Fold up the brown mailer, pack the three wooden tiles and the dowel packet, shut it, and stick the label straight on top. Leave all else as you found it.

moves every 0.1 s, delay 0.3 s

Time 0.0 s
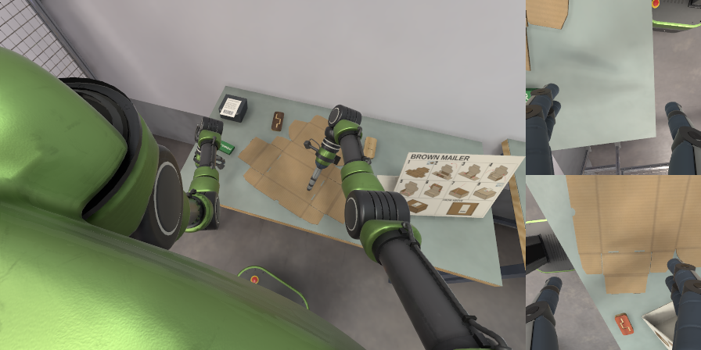C562 R551700356500600500554500584126t500425646i512574647m488574647e556621287 L443728370500600500446500416126t500575645i512426647m488426647e457652301

R500499498 L500499499
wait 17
R503501497501502500500t500501500i500499500m500499500 L504501498502499500500t500499500i500501500m500501500
R515511492502513500500t500509500i500491500m500491500 L520510494511493500500t500491500i500509500m500509500
R530522486503525501500t500512500i500488500m500488500 L539518488520486500500t500488500i500512500m500512500
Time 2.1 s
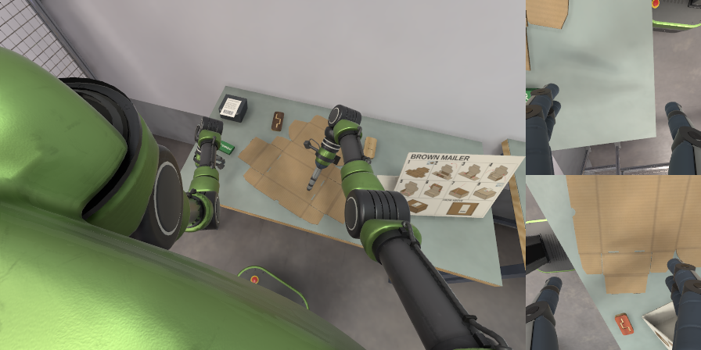C562 R551700356500600500554500584126t500425646i512574647m488574647e556620287 L443728370500600500446500416126t500575645i512426647m488426647e457652301

R544526479503535502500t500511500i500489500m500489500 L555516480526479498500t500489500i500511500m500511500
R553523474503539502500t500510499i500490499m500490499 L562506474526475496500t500489500i500511500m500511500
R558517471502541503500t500511500i500489500m500489500 L564495469523472493500t500489500i500511500m500511500
R560513469501541504500t500511500i500489500m500489500 L564488467519471491500t500489500i500511500m500511500
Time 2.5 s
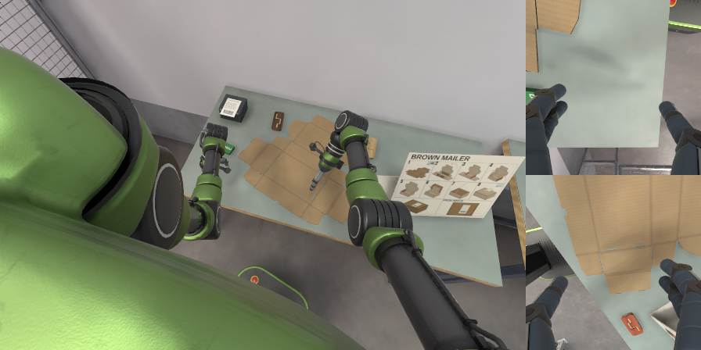C562 R557704354500600502567499575112t500435646i512563647m488563647e559624283 L451732369499599513454511412112t500565646i512436647m488436647e459654295

R560511469500541504500t500512500i500488500m500488500 L563484468515471489500t500489500i500511500m500511500
R558510469499541505500t500511497i500489496m500489496 L563482468511471488500t500489497i500511496m500511496
R555511470498541505500t500511492i500489491m500489491 L563481469507470486500t500489493i500511492m500511492
R552513470498541504500t500513486i500487485m500487485 L564482470504470485500t500494498i500504501m500504501
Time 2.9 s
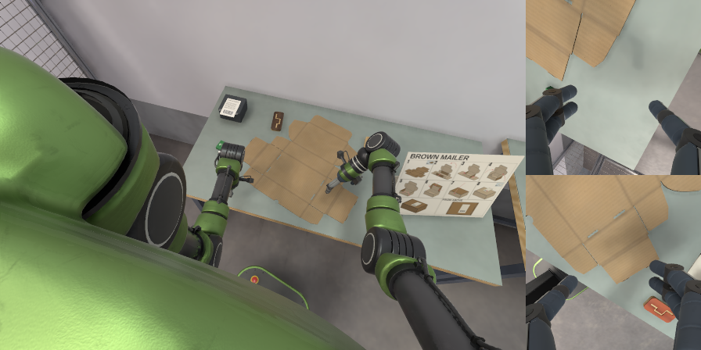C562 R575710346498600504593501537086t500448646i512551647m488551647e567636271 L470731361497593537483536408087t500553646i512449647m488449647e458657275

R547514470498541504500t500512487i500488488m500488488 L565484471500469485500t500486498i500510499m500510499
R543513469498541503500t500508494i500496497m500496497 L566487472496469485500t500496499i500503499m500503499
R538509467499541503500t500505498i500497499m500497499 L567489474491468484500t500487496i500511495m500511495
R533505467499538503500t500501498i500499498m500499498 L567491475488468484500t500480493i500516495m500516495
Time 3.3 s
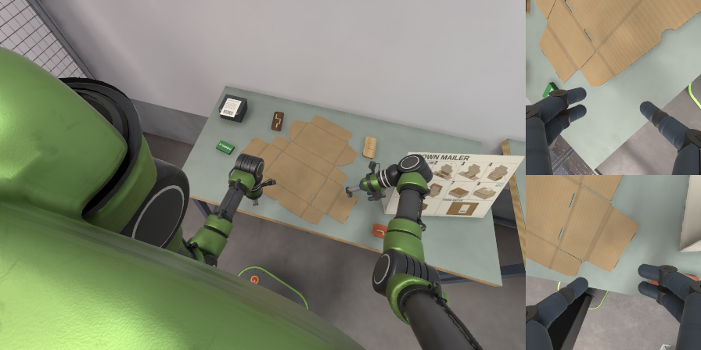C562 R593714336494600504599506491054t500463636i512534635m488534635e574642259 L491725352496590544520544412065t500541642i512459644m488459644e455656265

R522502475500527502500t500501498i500498497m500498497 L567492475483468485500t500505497i500497497m500497497
R511500486500515501500t500501498i500498498m500498498 L566493474479469486500t500504499i500497499m500497499
R503500494 L565490473475470488500t500515501i500488500m500488500
L561489473474473490500t500508499i500494499m500494499
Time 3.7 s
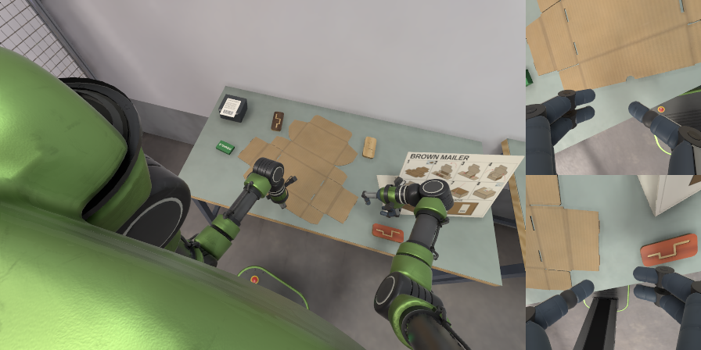C562 R605717326492600505586510449043t500470631i512530632m488530632e575647247 L512722343496594534556531423032t500523637i512473639m488473639e454656267

Rt500501500 L544490480480481493500t500506499
hold
Lt500501500
hold
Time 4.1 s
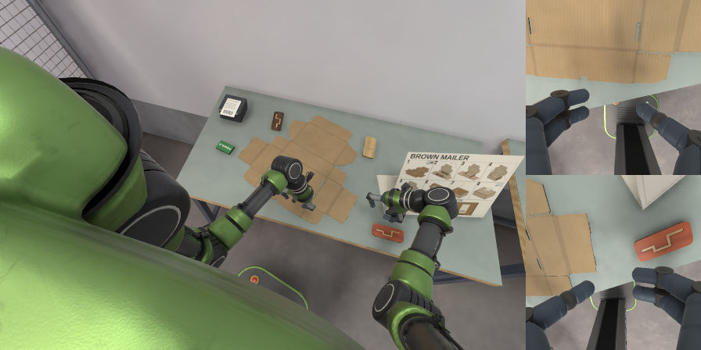C562 R607717324492600506581510442041t500471629i512528631m488528631e574649243 L535719333501600506582503443057t500538637i512463638m488463638e461656276

hold
hold
hold
hold
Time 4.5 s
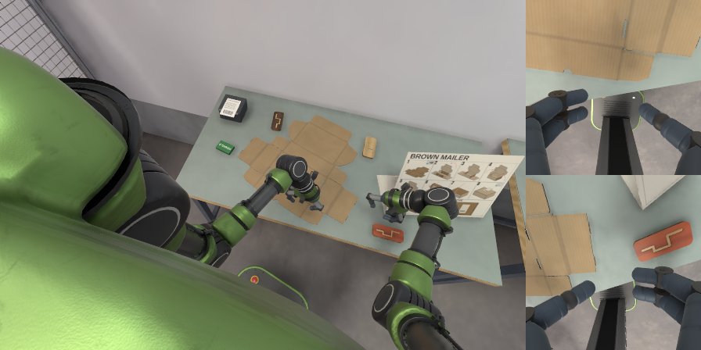C562 R607717324492600506581510442040t500471629i512528631m488528631e573649243 L537718332502600502584499446059t500539637i512463638m488463638e462656277

L500499499 B503506499
B509516497
B516528495
B521538494
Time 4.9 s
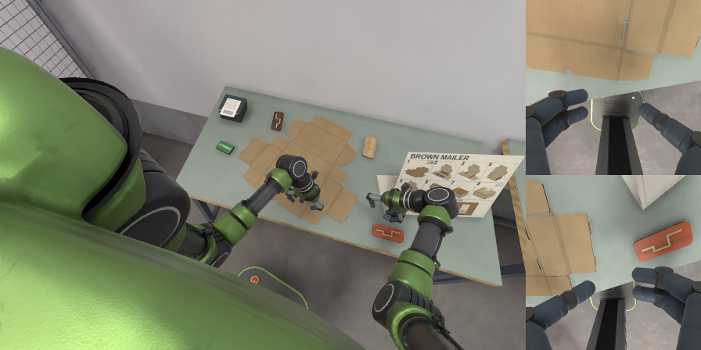C562 R607717324492600506581510442040t500471629i512528631m488528631e574649243 L537718332503600502584499446059t500539637i512463638m488463638e462656277

B525547493
B529552492
B531555491
L500499498 B531555491
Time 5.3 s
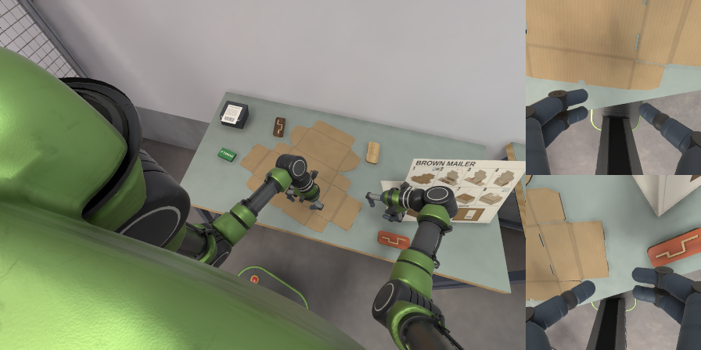C562 R606717325492599506581510442040t500471629i512528631m488528631e574649243 L536718334503600502584499446059t500539637i512463638m488463638e462656277

R501499497 B529552491
B526546492
B521539494
B516530496
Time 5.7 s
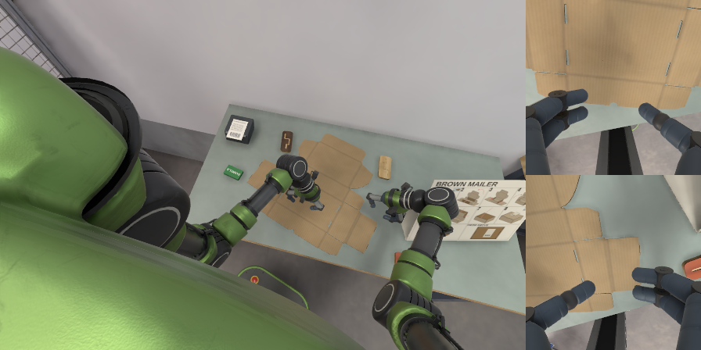C562 R607717323492600505581510442040t500471629i512528631m488528631e574649242 L537718332503600502584498446059t500539637i512463638m488463638e463656276

B511520497
hold
hold
hold
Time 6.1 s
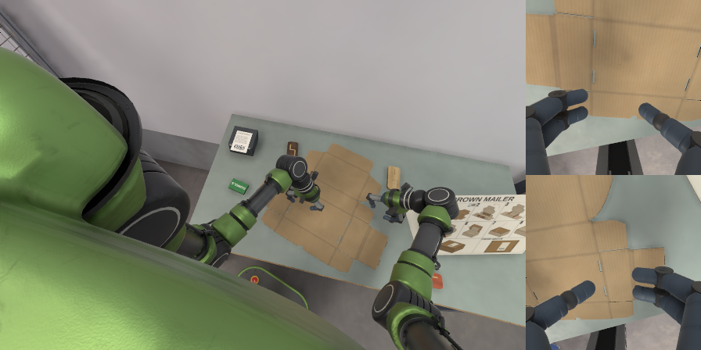C563 R608717323492600505581509442040t500471629i512528631m488528631e575649240 L538718331503600501584498446059t500539637i512463638m488463638e463656274

hold
hold
hold
hold
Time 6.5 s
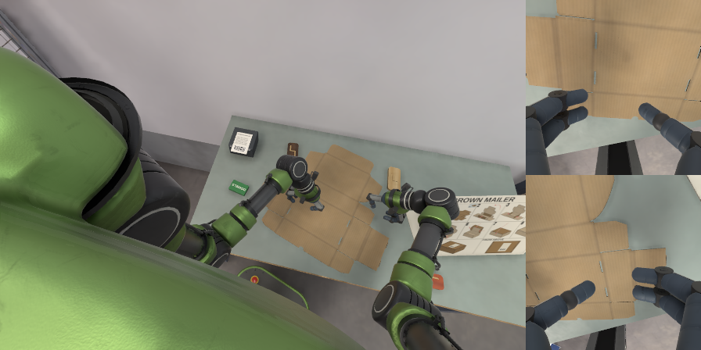C562 R607717324492599506581510442040t500471629i512528631m488528631e573649243 L537718332503600502584499446059t500539637i512463638m488463638e461656278

hold
hold
hold
hold
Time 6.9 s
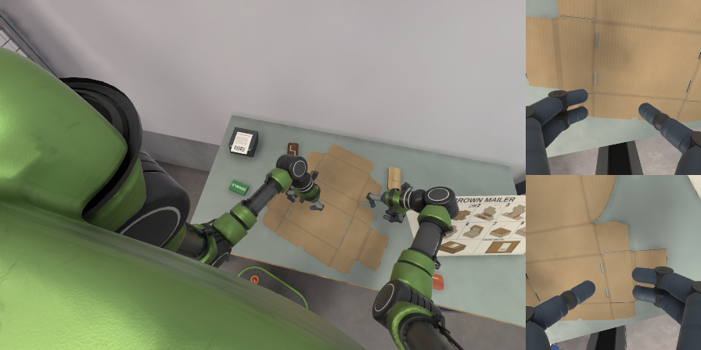C562 R607717324492600505581510442040t500471629i512528631m488528631e574649242 L537718332503600502584499446059t500539637i512463638m488463638e462656277

hold
hold
R499500500 L499500500
R499504499e501504501 L499504499e501504501
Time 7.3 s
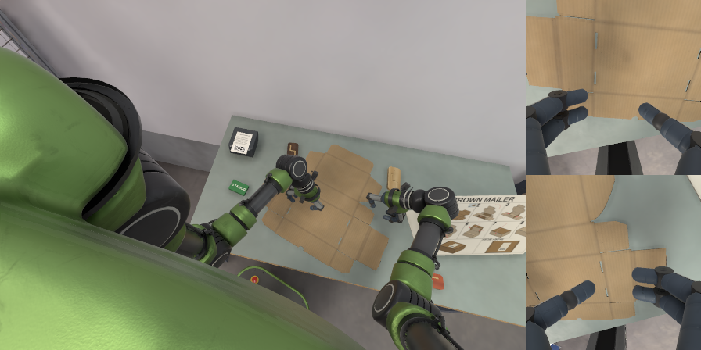C562 R607717324492600506581510442040t500471629i512528631m488528631e573649243 L537718332503600502584499446059t500539637i512463638m488463638e462656278

R499511499e501512501 L499511499e501512501
R499520499e501520501 L499521499e501520501
R499529499e501525502 L499529499e501525501
R499532499e502526502 L500532500e501527501
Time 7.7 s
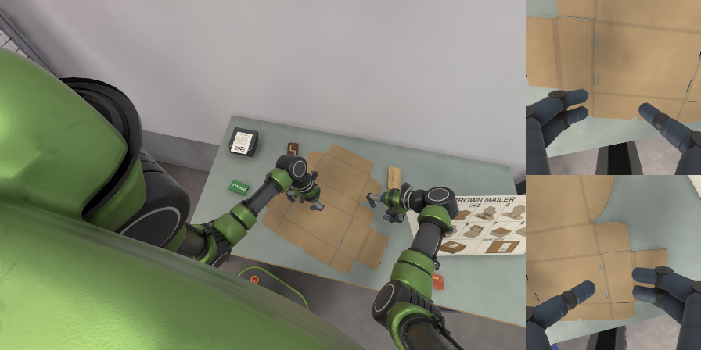C562 R607717324492600506581510442040t500471629i512528631m488528631e574649243 L537719332503600502584499446059t500539637i512463638m488463638e462656277

R500531499e501526502 L500531500e501527501
R500528500e501526501 L500528499e501527501
R500526499e501527501 L499527499e501527501
R499525499e501527501 L499526499e501527501
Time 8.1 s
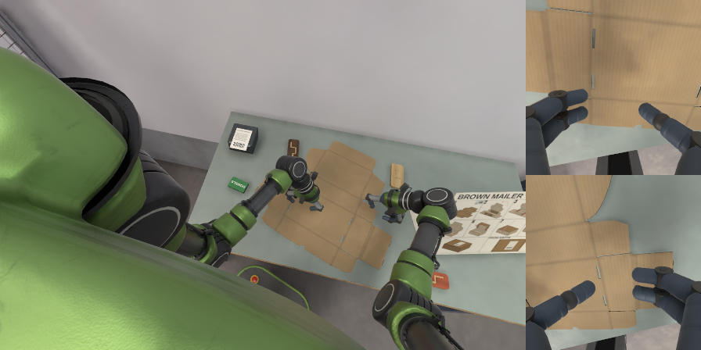C562 R607719324492600505581510442040t500471629i512528631m488528631e574648243 L537720332503600502584499446059t500539637i512463638m488463638e462655277

R499522499e500527500 L499522499e500527501
R499515499e500522500 L499514499e500523500
hold
hold
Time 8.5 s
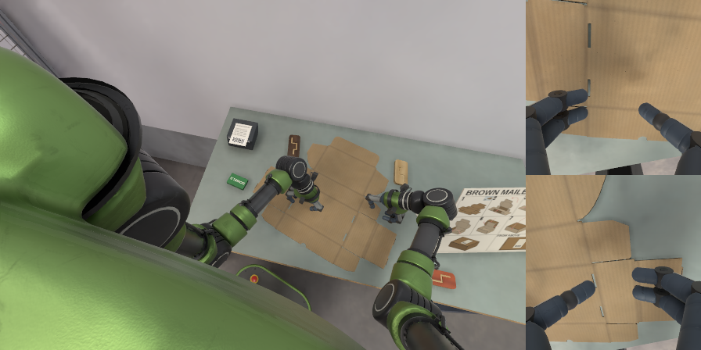C562 R607719324492600506581510442040t500471629i512528631m488528631e574648243 L537720332503600502584499446059t500539637i512463638m488463638e462655278

hold
hold
R503509505500498500500 L521511502499500501500
R508518511499496500500 L538520504498499503500
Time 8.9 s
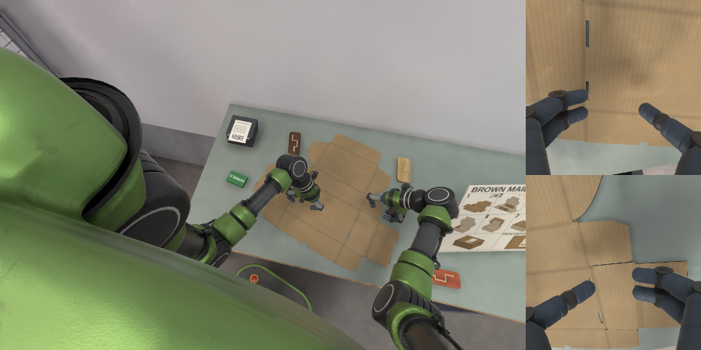C562 R607717324492600506581510442040t500471629i512528631m488528631e574649243 L537718332503600502584499446059t500539637i512463638m488463638e462656277

R517524512500495500500 L538519504
R523524509501496500500 L524512502
R519516504 L509504500
hold
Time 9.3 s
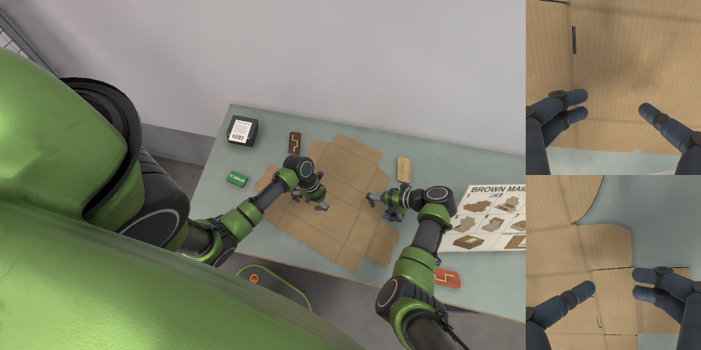C562 R609721326492600505582510444040t500471629i512528631m488528631e576648246 L544722333501600500584500446059t500539637i512463638m488463638e466656281

hold
hold
hold
R500500500
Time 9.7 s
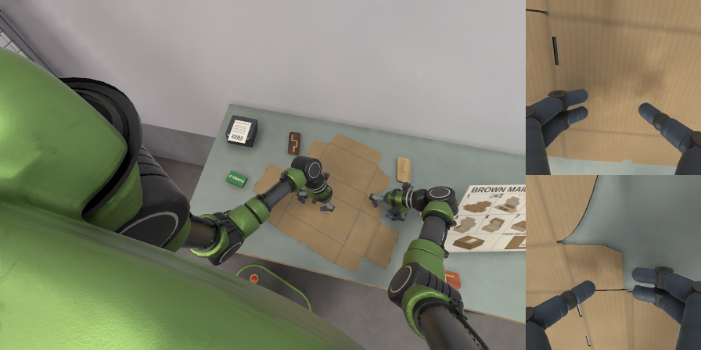C562 R614726327491599506584510446040t500471629i512528631m488528631e581643251 L548724333500600500585500447059t500539637i512463638m488463638e470655284

L500505501
L499513501
L499519501
L499520500
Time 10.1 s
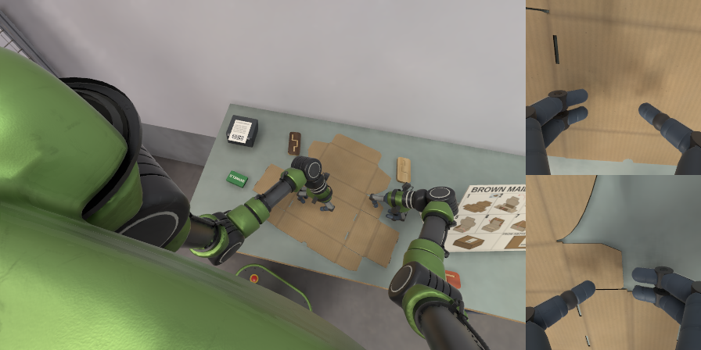C562 R614726327491599506584510446040t500471629i512528631m488528631e582643252 L548724333500600500585500447059t500539637i512463638m488463638e470655284

L499517500
L499514500
L499511500
Li500500501m500500501
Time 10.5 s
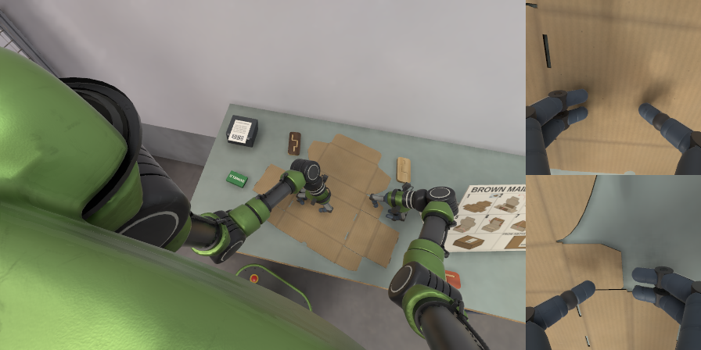C562 R614726327492599506584510446040t500471629i512528631m488528631e582643252 L548730334500600500585500447059t500539637i512463638m488463638e471655285

hold
hold
R500510502 L498511500t500501502m500500502
R499519503 L498512500i500500502
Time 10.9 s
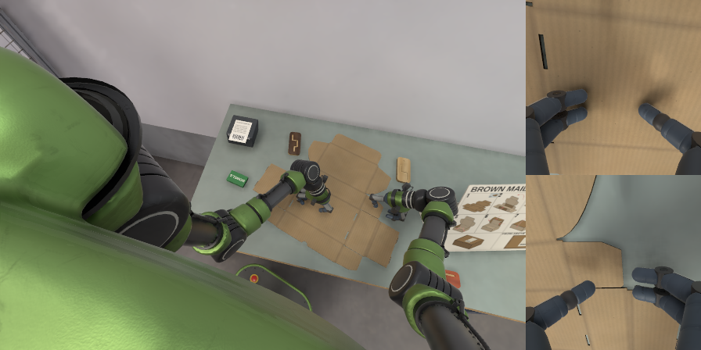C562 R615726328492599506584510446040t500471629i512528631m488528631e583643253 L549730335501600500585500447059t500538636i512462637m488462637e472655287

R498520503
R497515503
R495508505 L498511500i500500502m500500502
R492504506 Lt500502502
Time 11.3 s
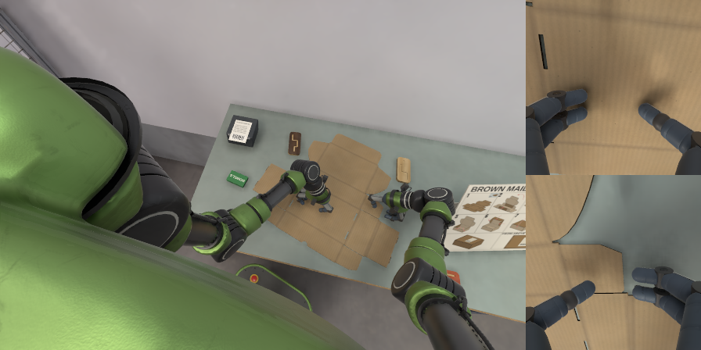C562 R615730329491599506584510446040t500471629i512528631m488528631e584642255 L549730335501600500585500447059t500538636i512462637m488462637e472655287

R491501506 Lm500500503
R492500505 Li500500503
hold
R497500502 L499510500t500502502
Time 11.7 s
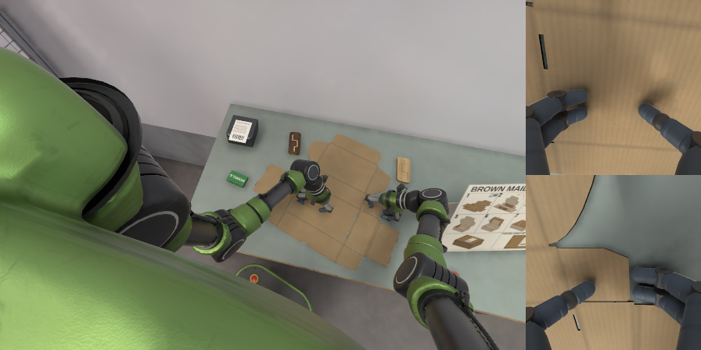C562 R613732330492599506584510446040t500471629i512528631m488528631e585640257 L549730335501600500585500447059t500538637i512462638m488462637e472655287

R498497501i500498500m500497500
R498494501i500497500
R497489502
R496485502i500496499m500496499 Lt500503502
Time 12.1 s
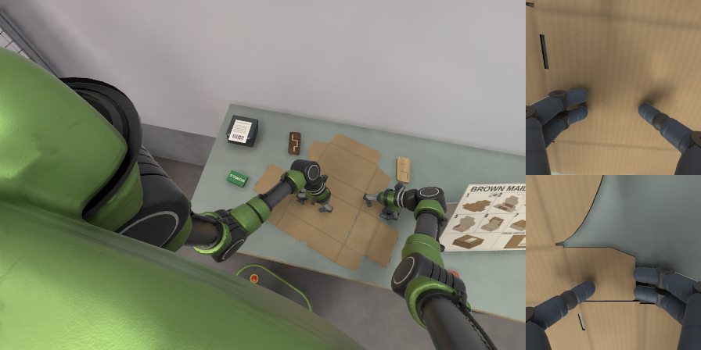C562 R611732331492599506584510446042t500471629i512530631m488530631e584640257 L549730335500600500585500447059t500538637i512462639m488462639e472655287

R495481504i500495499m500495499 Li500500501
R492478505i500495498m500494498
R489476507i500494498 L498511500m500500501
R485475509m500493498 Lt500504501
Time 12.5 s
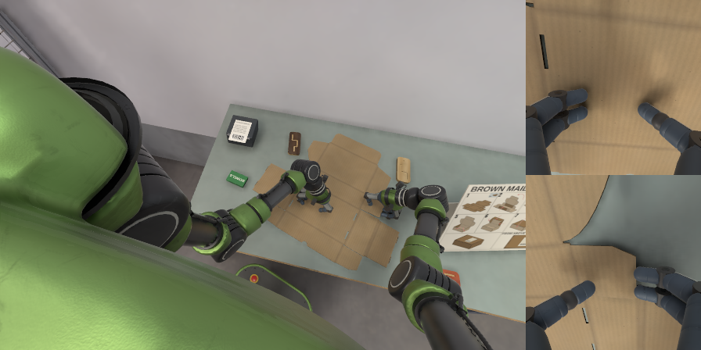C562 R611728331492599506584510446042t500471629i512530632m488531632e582642256 L549730335500600500585500447059t500538637i512462639m488462639e472655287

R480476512i500494498
R476478515i500494498
R472483517i500494499m500494499 Lt500504501m500500501
R469488519m500495499
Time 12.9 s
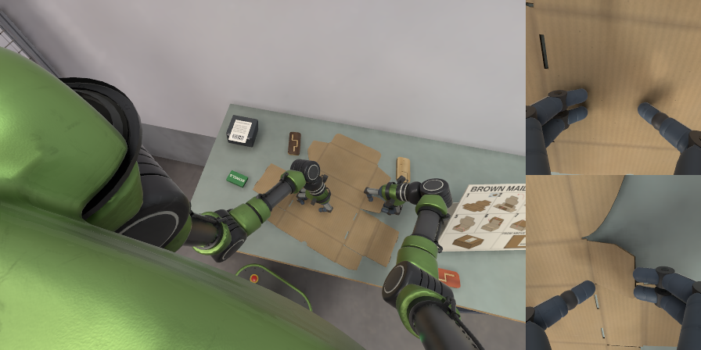C562 R608720333492600506584510446041t500471629i512529631m488529631e579644253 L548730335500600500585500447059t500538638i512462639m488462639e472655287

R466494521m500496500 Lt500504501i500500501
R465501521i500499501m500499501 Lt500504501i500499500
R466509521i500501502m500501502 Lm500499501
R469516519i500503502m500502502
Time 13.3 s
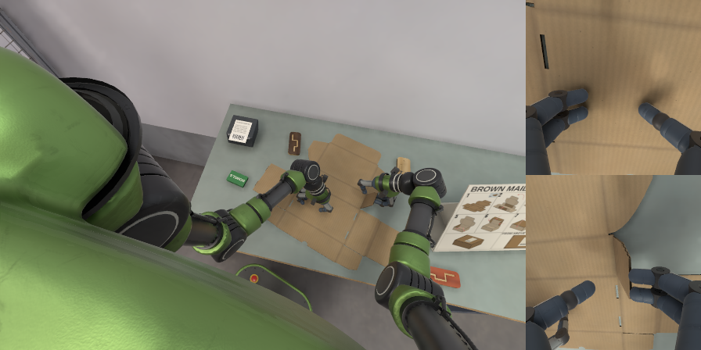C562 R600714339492600506584510446036t500471629i512524628m488524628e576645254 L549730335500600500585500447059t500539637i512463638m488463638e472655287

R472524517i500504503m500504503
R475531515i500506503m500505503 Lm500498501
R478535514m500505502 Li500498501
R481535512i500502500m500504501
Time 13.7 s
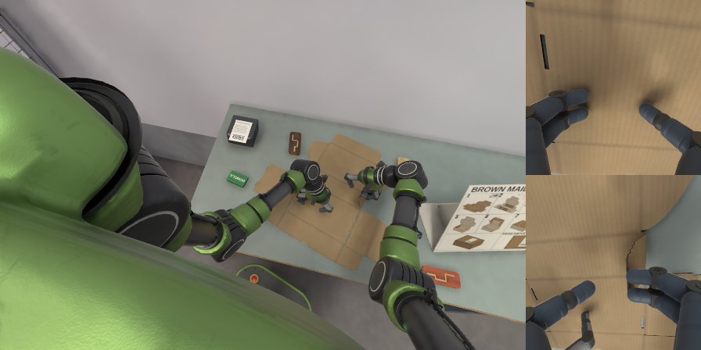C562 R589717346492600505584510446035t500471629i512524630m488524629e572644257 L549730335501600500585499447059t500539637i512463638m488463638e473655287

R487526508m500503501 Lm500498502
R493512503m500501500 Li500498502
R498487496
R500469486
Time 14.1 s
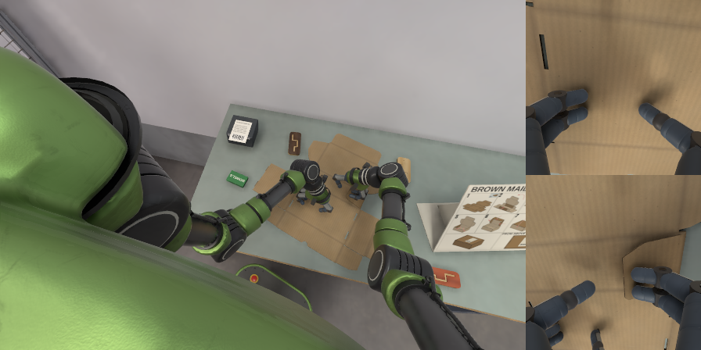C562 R582727349492599505584510446040t500471629i512528631m488528631e572641262 L549730335501600500585499447059t500539637i512463638m488463638e472655287

R502470468 Lm500497502
R503482450m500499500
R503496438m500499499
R503503433
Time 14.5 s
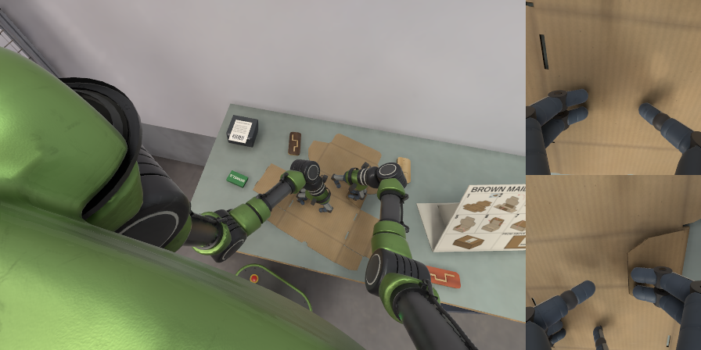C562 R581723348492599506584510446040t500471629i512528631m488529631e570643260 L549730334501600500585499447059t500539637i512463638m488463638e472655287

R503507432 Lt500504502i500497502
R504508432 Lm500497502
R504508432 L499511499
R503507433
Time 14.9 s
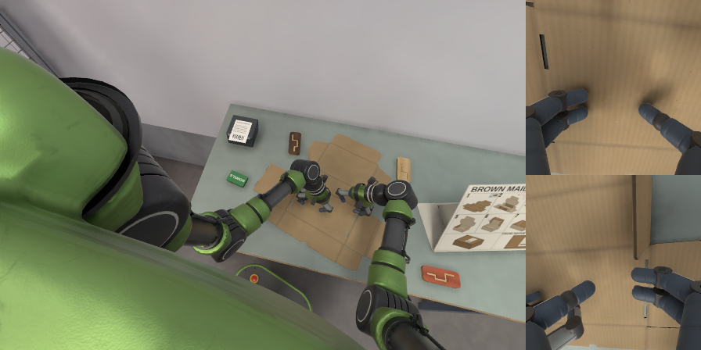C562 R582721329492599506584510446039t500471629i512528631m488528630e565652242 L549730335501600500585500447059t500539637i512463638m488463638e472655287

R503507433
R503507433
R504508433
R503508437
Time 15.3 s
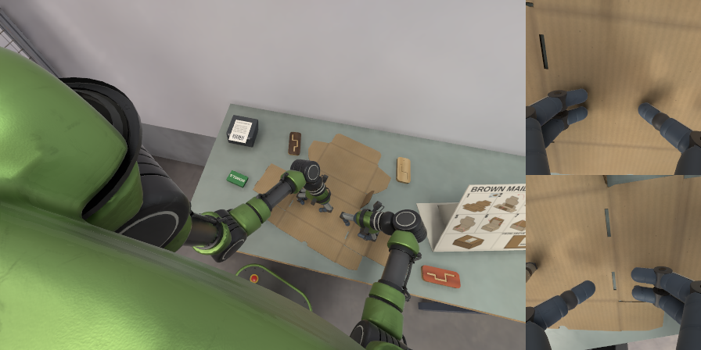C562 R583723307492599507584511446039t500471629i512528631m488528630e558656224 L549730335501600500585500447059t500538637i512462638m488462638e472655287

R502506455
R501503476 Lt500505502
hold
hold
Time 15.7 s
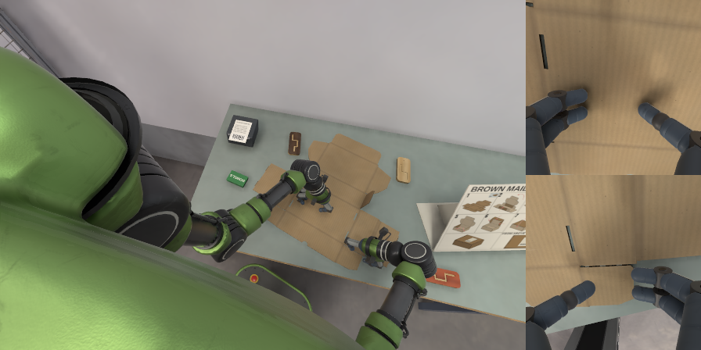C562 R584726285491599507584511446039t500471629i512528631m488528630e548657211 L549730335501600500585500447059t500538637i512462638m488462638e473655287

Lt500506501m500497502
hold
hold
Lt500506501
